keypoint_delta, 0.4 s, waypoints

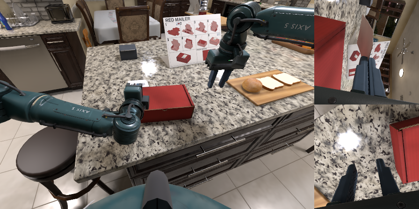R 215 277 408, -1 100 7, -100 0 -9, 32. L -66 292 406, 4 12 99, 2 -99 12, 0. Base. Head 0 43. Camera 1349, 0 68 73, 100 0 0

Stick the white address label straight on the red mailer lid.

R500500500 L579507494520503499520494500 B500500500
